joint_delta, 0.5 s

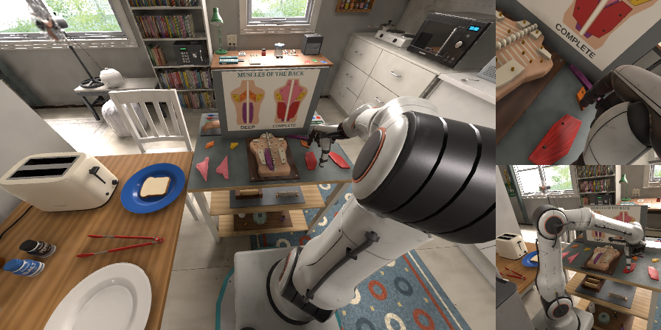R joints 35 2 116 27 43 -75, 548 -218 849, 0 0 -100, 100 5 0, 83, tips 22 -4 177, 22 137 178, 9 62 105, -14 57 93, -30 56 84. Torso joints 328. Base. Camera 19 149 1392, 66 -6 -75, -9 -100 0

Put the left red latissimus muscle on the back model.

R604627376515577355503t500498500i500502500m500500501r500500501l500501500 B500500500
